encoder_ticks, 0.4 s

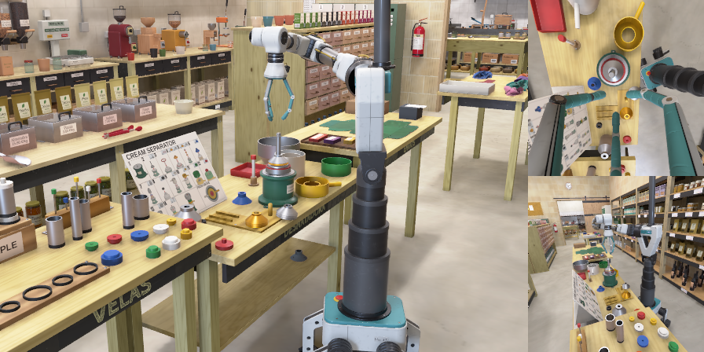R joints 112 60 -90 124 -73 98 121, 357 -193 351, 0 0 -100, -57 82 0, 46, tips 0 -29 199, 25 15 200, -25 14 199. Torso joints 341. Base. Camera 128 1944 773, 12 -95 -29, -99 -13 0
3325,2731,1020,3461,1220,3167,3420,46,0,-29,199,25,15,200,-25,14,199,341,0,0,2048

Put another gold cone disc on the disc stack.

3264,2567,973,3437,1152,3070,3543,46,0,-29,199,25,15,199,-25,14,199,341,0,0,2048
